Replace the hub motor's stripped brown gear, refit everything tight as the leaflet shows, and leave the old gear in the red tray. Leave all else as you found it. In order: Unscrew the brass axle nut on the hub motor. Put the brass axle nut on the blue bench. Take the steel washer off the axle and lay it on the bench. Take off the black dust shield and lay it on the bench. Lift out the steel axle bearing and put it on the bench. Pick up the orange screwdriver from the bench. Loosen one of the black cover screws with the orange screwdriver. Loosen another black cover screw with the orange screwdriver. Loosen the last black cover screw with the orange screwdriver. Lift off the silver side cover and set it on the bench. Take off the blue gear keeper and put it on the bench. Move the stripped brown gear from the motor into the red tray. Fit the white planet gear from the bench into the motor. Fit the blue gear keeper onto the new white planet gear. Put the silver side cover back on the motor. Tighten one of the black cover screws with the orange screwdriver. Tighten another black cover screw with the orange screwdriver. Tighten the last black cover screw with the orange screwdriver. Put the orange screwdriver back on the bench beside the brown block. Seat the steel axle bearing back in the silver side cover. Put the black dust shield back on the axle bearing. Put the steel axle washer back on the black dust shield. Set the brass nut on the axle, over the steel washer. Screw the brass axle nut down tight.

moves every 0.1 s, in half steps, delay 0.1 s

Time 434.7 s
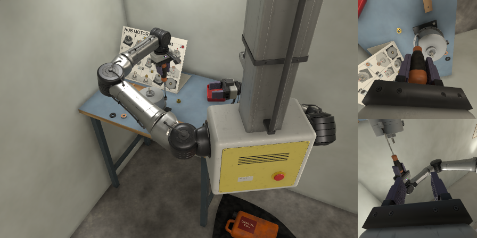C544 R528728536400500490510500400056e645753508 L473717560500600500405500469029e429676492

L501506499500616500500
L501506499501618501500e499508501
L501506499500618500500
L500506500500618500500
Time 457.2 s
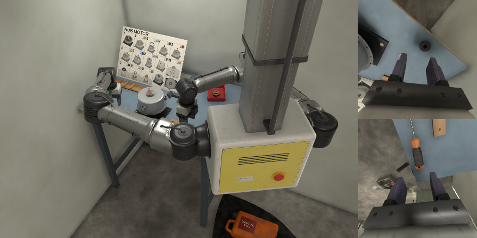C544 R500746503500600500553500585052e578696527 L403766554500600500400501501045e414698476

L486556498
L494532500
L499514501
hold
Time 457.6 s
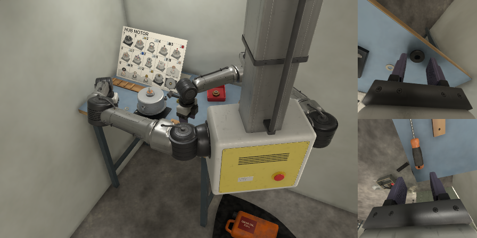C544 R500746503500600500553500585052e578696527 L401774553500600500400500501045e415702477

hold
hold
L500514500
L501528501
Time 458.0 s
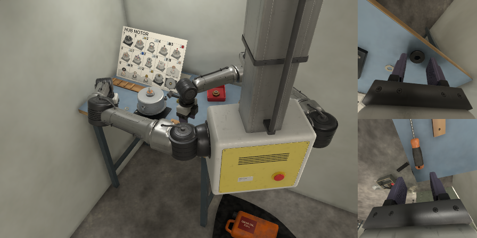C544 R500746503500600500553500585052e578696527 L401776554500600500400500501045e416703478

L503528500
L501518499
hold
hold
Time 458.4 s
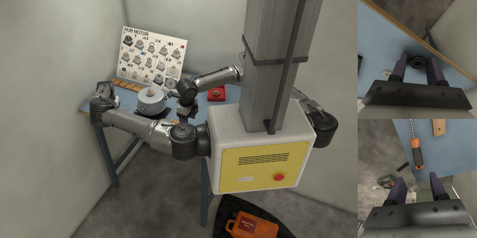C544 R500746503500600500553500585052e578696527 L401780553500600500400500501045e416705478

hold
hold
L500500500500500500460
L500500500500500500460
L500500500500500500460
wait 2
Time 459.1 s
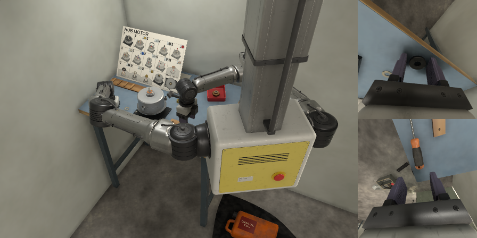C544 R500746503500600500553500585052e578696527 L401779553500600500400500501039e416705478

L500500500500500500462
hold
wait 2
L500496500
L500490500
